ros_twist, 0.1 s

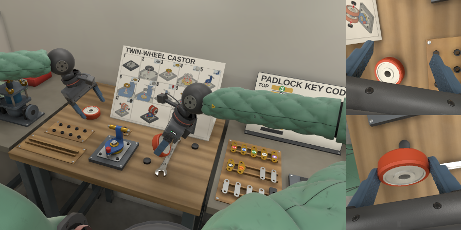R 630 -199 98, 7 44 -89, 98 -21 -2, 74. L 810 87 93, 17 -36 -92, -78 52 -34, 87. Base. Camera -45 -251 665, 83 3 -56, 8 -100 6

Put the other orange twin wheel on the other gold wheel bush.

right_twist: {linear: {x: 0.140, y: 0.138, z: 0.006}, angular: {x: 1.27, y: -0.30, z: 0.02}}
right_gripper: {position: 0.066}
left_twist: {linear: {x: 0.143, y: 0.127, z: -0.038}, angular: {x: 1.11, y: -0.54, z: -0.40}}
left_gripper: {position: 0.087}
cmd_vel: {linear: {x: 0.000, y: 0.000}, angular: {z: 0.00}}
